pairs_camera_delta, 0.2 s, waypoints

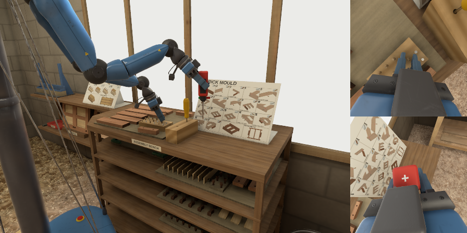R 134 -139 994, 71 69 11, -13 29 -95, 46. L -74 9 1270, 45 84 29, 6 30 -95, 19. Base. Camera 455, -3 -95 -30

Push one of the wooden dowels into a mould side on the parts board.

R: position x=+0 y=-1 z=+0 grip=-10 | L: position x=+0 y=+8 z=+2 rotation rx=+0.0 ry=+0.4 rz=+0.1 | base forward=+0 left=+0 turn_left=+0.0
